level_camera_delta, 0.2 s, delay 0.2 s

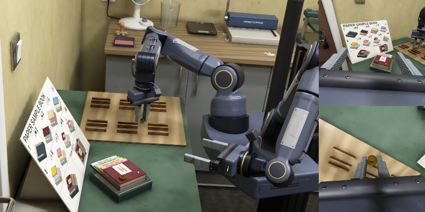R 9 856 1608, 0 100 1, -81 0 -59, 22. L 165 695 1149, -88 7 47, 47 9 88, 110. Base. Camera 966, 4 44 89, 100 -9 0

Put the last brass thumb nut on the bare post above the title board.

R505501396500450500489 L500500500500500500500 B500500500
